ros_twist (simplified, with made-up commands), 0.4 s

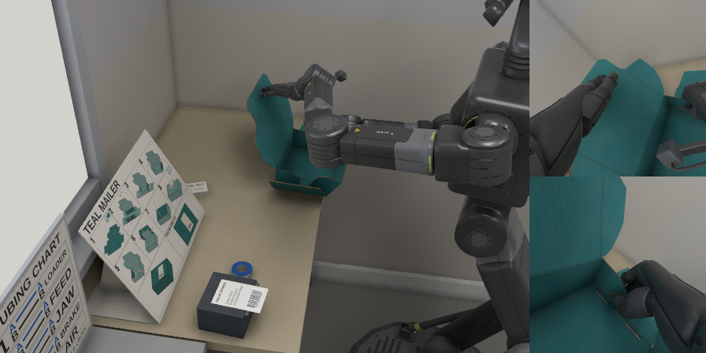R 535 -303 851, 38 -9 -92, 57 -76 31, 0, tips 24 51 119, 23 62 127, 3 51 125, -12 48 121, -28 50 109. L 563 -161 1032, 18 -11 -98, -83 52 -21, 30, tips 55 -104 74, 27 -144 97, 5 -153 102, -17 -146 96, -39 -121 88. Base. Camera 18 1269 1901, 32 -74 -59, -92 -40 1

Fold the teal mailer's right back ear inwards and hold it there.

right_twist: {linear: {x: 0.000, y: 0.000, z: 0.000}, angular: {x: 0.00, y: 0.00, z: 0.00}}
right_gripper: {position: 0.000}
right_thumb: {thumb_x: 0.000, thumb_y: 0.000, thumb_z: 0.000}
right_index: {index_x: 0.000, index_y: 0.000, index_z: 0.000}
right_middle: {middle_x: 0.000, middle_y: 0.000, middle_z: 0.000}
right_ring: {ring_x: 0.000, ring_y: 0.000, ring_z: 0.000}
right_little: {little_x: 0.000, little_y: 0.000, little_z: 0.000}
left_twist: {linear: {x: -0.141, y: 0.029, z: 0.045}, angular: {x: 0.02, y: 0.04, z: -0.01}}
left_gripper: {position: 0.030}
left_thumb: {thumb_x: 0.000, thumb_y: 0.000, thumb_z: 0.000}
left_index: {index_x: 0.000, index_y: 0.000, index_z: 0.000}
left_middle: {middle_x: 0.000, middle_y: 0.000, middle_z: 0.000}
left_ring: {ring_x: 0.000, ring_y: 0.003, ring_z: 0.006}
left_little: {little_x: 0.000, little_y: 0.000, little_z: 0.000}
cmd_vel: {linear: {x: 0.000, y: 0.000}, angular: {z: 0.000}}
